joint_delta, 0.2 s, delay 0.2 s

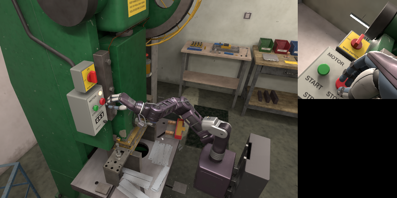R joints 132 2 -80 76 28 -60 79, 527 172 1362, 89 32 -32, 30 11 95, 7, tips 13 30 104, 20 50 105, 5 49 105, -9 34 56, -18 32 50. Torso joints 508. Base. Camera 49 690 1866, 39 -72 -57, -88 -47 0

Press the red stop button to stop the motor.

R476474495427474548494499t500500500i500499500m500500500r500500500l500500500 B500500500
